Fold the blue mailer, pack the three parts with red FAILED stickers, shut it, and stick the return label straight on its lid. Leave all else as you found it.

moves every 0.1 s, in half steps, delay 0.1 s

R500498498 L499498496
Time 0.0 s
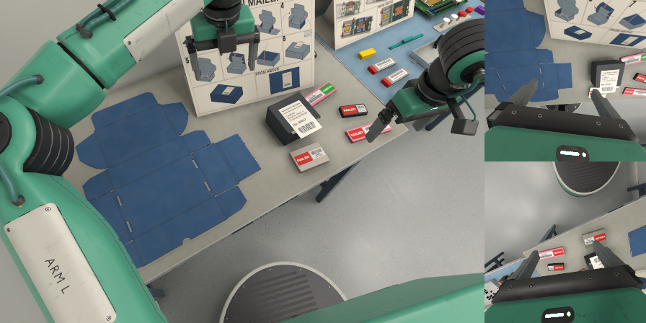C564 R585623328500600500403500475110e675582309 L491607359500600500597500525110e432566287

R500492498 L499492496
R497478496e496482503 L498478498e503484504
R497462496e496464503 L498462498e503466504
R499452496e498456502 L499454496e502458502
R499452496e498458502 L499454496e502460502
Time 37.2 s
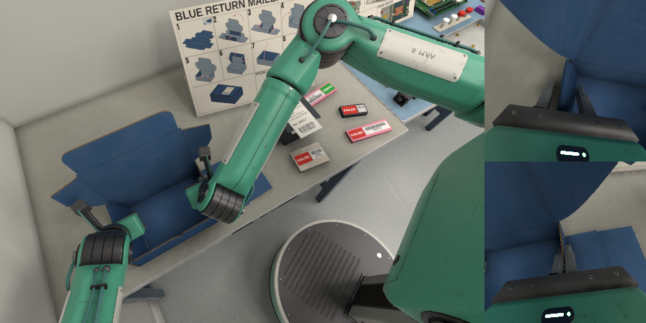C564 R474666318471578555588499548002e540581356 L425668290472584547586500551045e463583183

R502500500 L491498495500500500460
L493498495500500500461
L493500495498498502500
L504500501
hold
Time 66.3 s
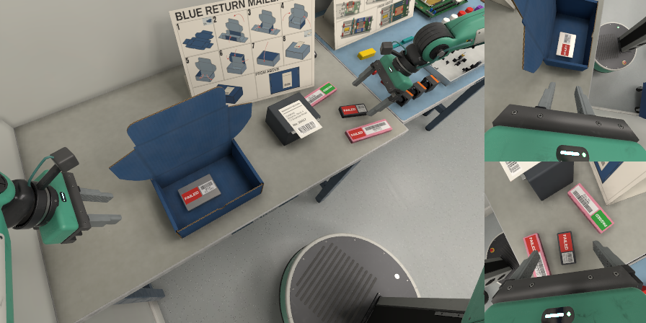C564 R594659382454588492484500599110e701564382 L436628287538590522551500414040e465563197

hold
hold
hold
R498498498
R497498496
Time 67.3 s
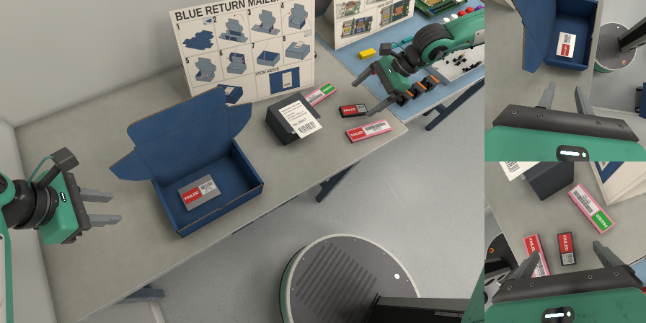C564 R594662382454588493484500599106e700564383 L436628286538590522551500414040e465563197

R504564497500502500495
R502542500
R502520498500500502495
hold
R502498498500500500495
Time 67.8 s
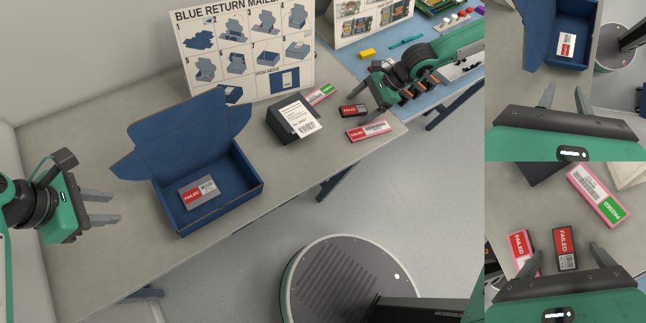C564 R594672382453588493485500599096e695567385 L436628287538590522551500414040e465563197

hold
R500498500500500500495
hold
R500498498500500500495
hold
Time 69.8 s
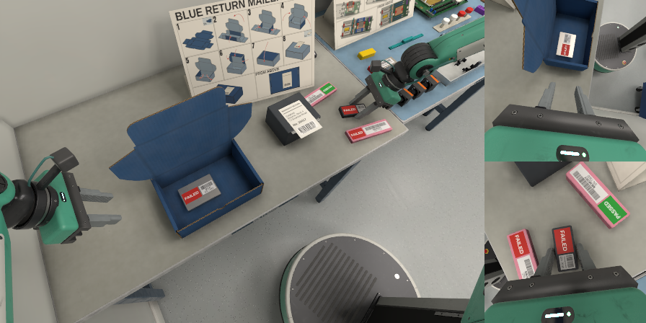C564 R594672382454588493485500599046e695567386 L436628287538590522551500414040e465563197

hold
R502498498500500500495
hold
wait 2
R500498500500500500495
hold
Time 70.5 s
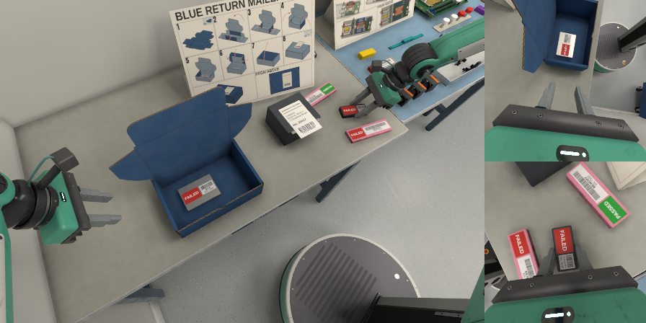C564 R594672382454588492485500599039e695567385 L436628287538590522551500414040e465563197

R502498498
R502464498
R502414498
R497390494
R489394492500502500500
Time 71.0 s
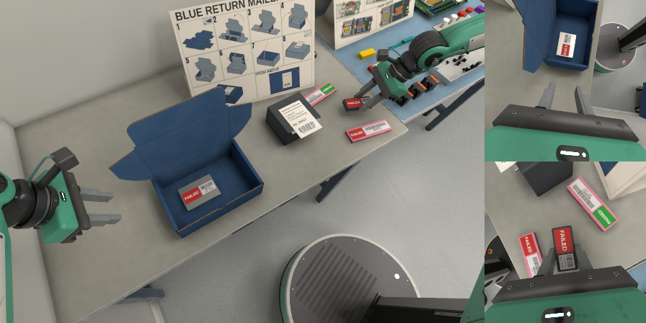C564 R594657381454588493485500599039e702564381 L436628287538590522551500414040e465563197

R465418483500510500500
R437448472500518500500
R413472463500524500500
R400484457500528500500e388494557
R399490449500530500500
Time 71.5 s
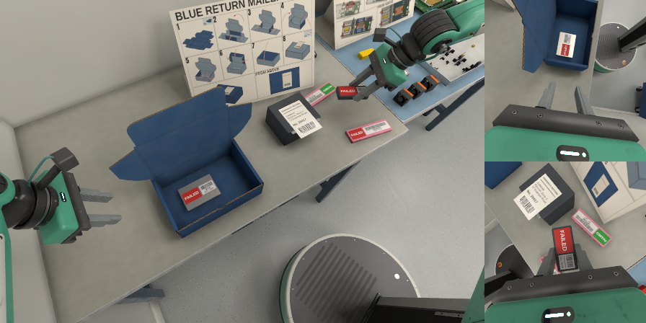C564 R576644374454589501503500600039e688563389 L436628287538590522551500414040e465563197

R402490445502532502500
R411494435500532502500
R422494428500532502500e366522522
R432496418500532502500e360522510
R440496406500530500500e358526501
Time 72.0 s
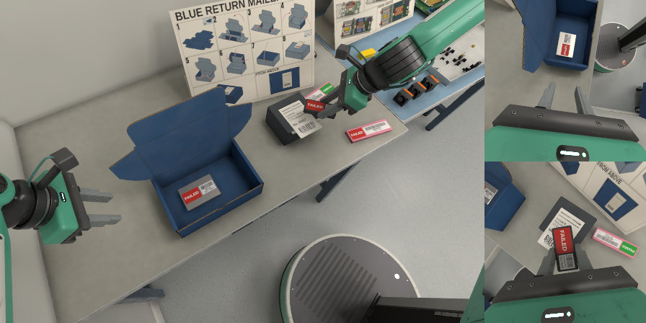C564 R552643355456588515532500595039e651567397 L436628287538590522551500414040e465563197

R444498404500530500500e354532487
R443498408500532502500e356532476
R436500419498532502500e360532462
R424500433498530500500e369528452
R413502449500530500500e378526445
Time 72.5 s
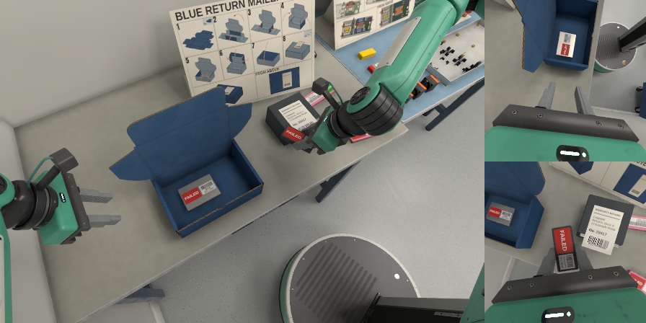C564 R533643332462588527558500581039e611576388 L436628286538590522551500414040e465563196

R403504461500530500500e389522441
R396504470500530500500e398520435
R393502475500530502500e406516430
R393504477500528502500
R397510478500528502500
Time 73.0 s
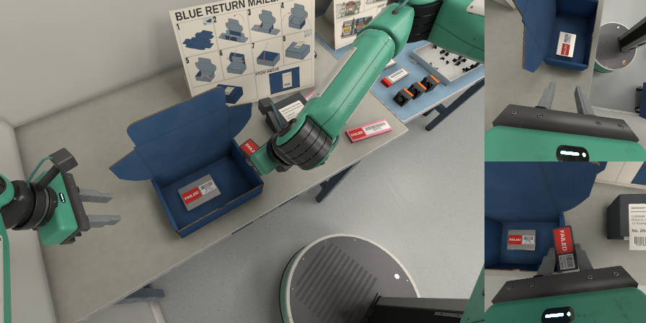C564 R504645323472589537579499561039e583581369 L436628286538590522551500414040e465563196

R421532484500522502500
R452562492500514502500
R480590499
R495606505
R503588504
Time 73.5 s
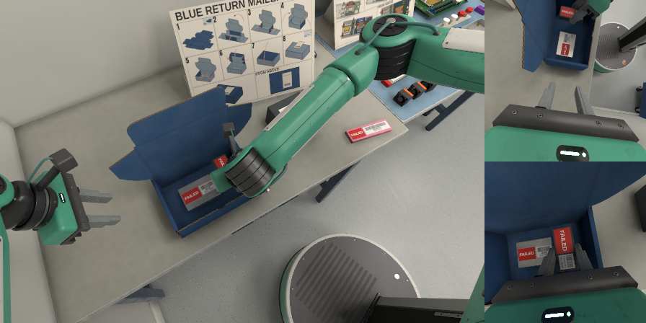C564 R491664320477588540586500551039e574592356 L436628286538590522551500414040e465563196

R504552501
R504524501
R506514501
R506510501
R504508501
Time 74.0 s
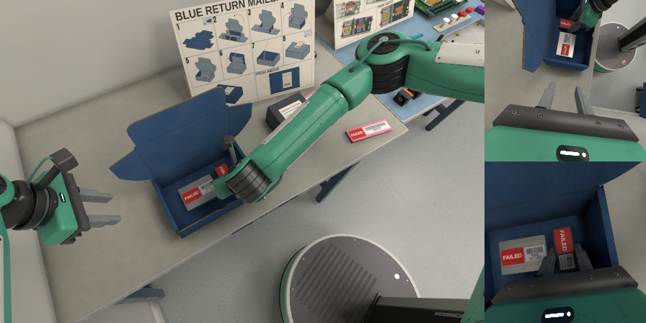C564 R491671320477589539586500551039e574596354 L436628286538590523551500414040e465563196

hold
hold
R504454501503500504510
R504402501e496446525
R509380503503498504500
R521390503500494500500
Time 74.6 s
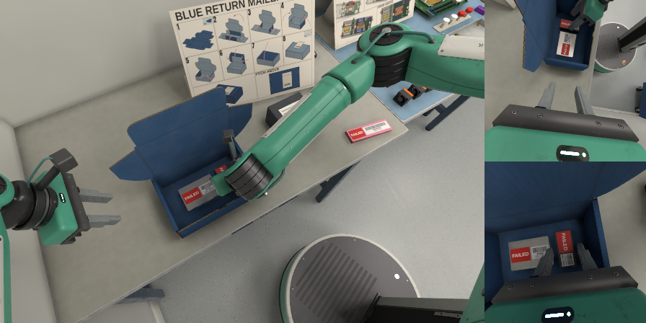C564 R491655320476589540586500551049e574587358 L436629286538590522551500414040e465563196

R555426503499484494500
R592462503496472488500
R614484506496466486500
R623490507496462486500
R623496511495462485500
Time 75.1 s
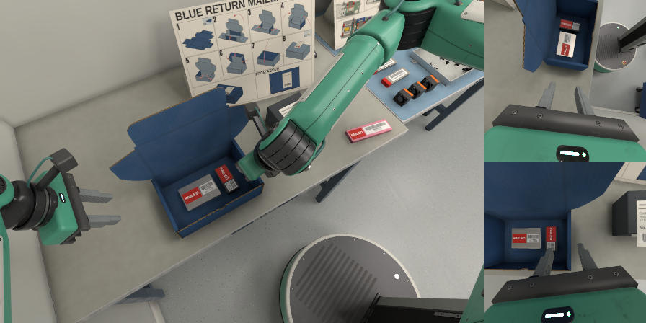C564 R515643321475592531569495572049e589580375 L436628287538590522551500414040e465563196

R620498517493462483500e587478563
R616500528494460485500
R616504540495462485500
R613508551495462485500
R610508555494462485500e627474544
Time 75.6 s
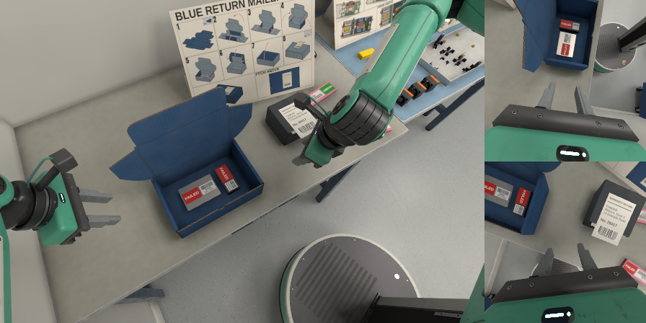C564 R546644330479596518538491592049e617574391 L436628286538590522551500414040e465563196

R609508558494462485500
R609508559495462483500
R609506559495462485500
R609506559494462485500e636472502
R609508559494462485500
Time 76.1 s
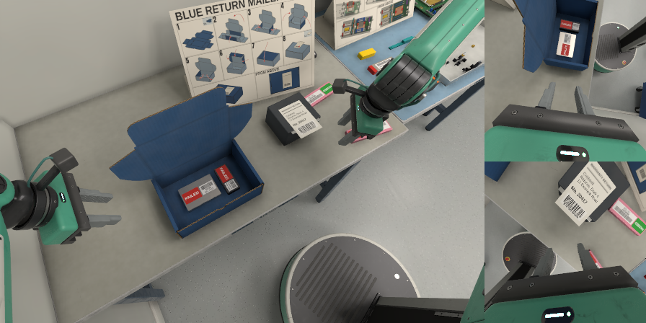C564 R573645345487599507504493600049e655567396 L436628286538590522551500414040e465563197

R607506558495462485500
R606510556495462485500
R598520553496464486500
R565550536496476490500
R533574517499488494500e502512500
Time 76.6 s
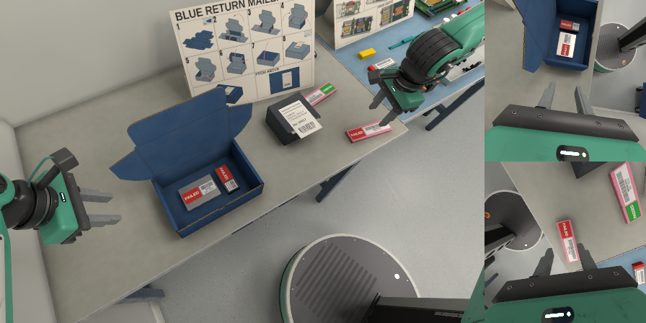C564 R601650361498600500470499595049e685566390 L436628286538590522551500414040e465563197

R511554506
R502516502
hold
hold
hold
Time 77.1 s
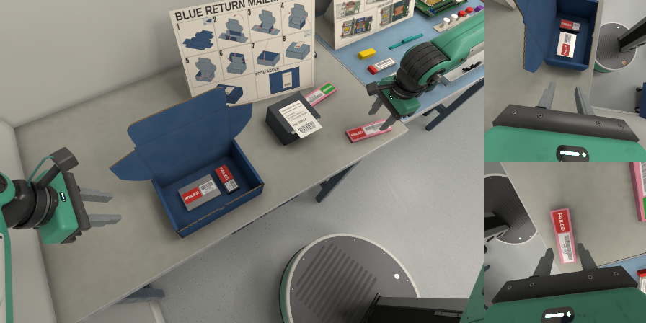C564 R603659362500600500467500594049e684567390 L436628286538590522551500414040e465563197

hold
R500536498500500500523
R500570498
R502566498
R502542500
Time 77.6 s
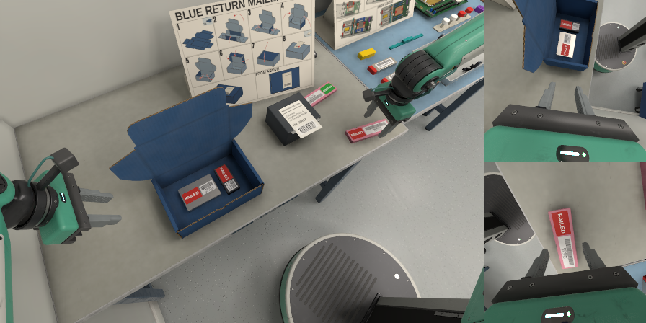C564 R603669362500600500467500594072e680571391 L436628287538590522551500414040e465563197

R502520500
R502504498
hold
hold
R500498500500502500495
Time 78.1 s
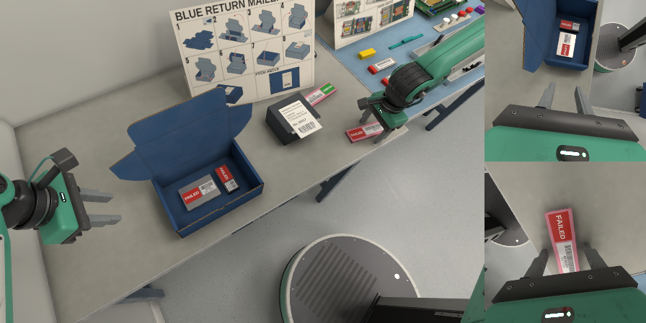C564 R603673362500600500467500594072e679572392 L436628286538590522551500414040e465563197

hold
R502498498500500500495
hold
R502500500500500502495
R502500500
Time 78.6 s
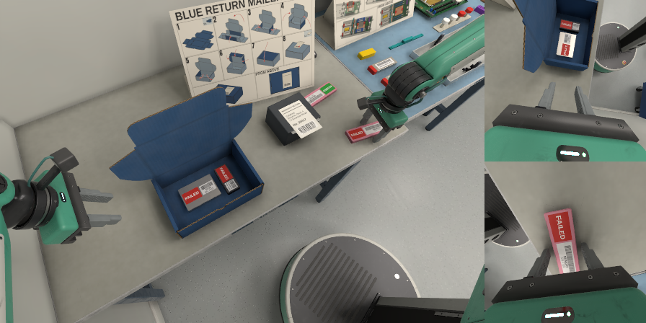C564 R603673362500600500468500595059e679572391 L436628287538590522551500414040e465563197

R502498498500500500495
hold
R500498500500500500495
hold
R502498500500500500495
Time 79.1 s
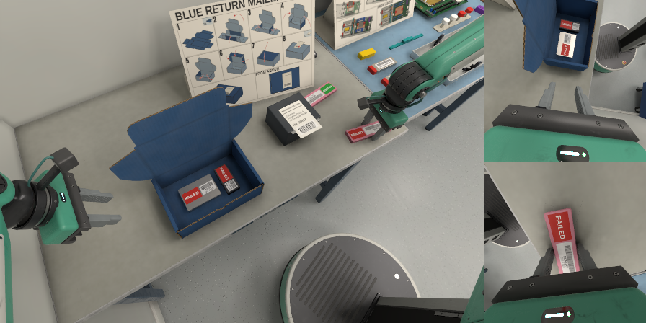C564 R603673362500600500468500595049e679572391 L436628287538590522551500414040e465563197

hold
R502500498500500500495
hold
R502498498500500500495
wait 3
R500490500
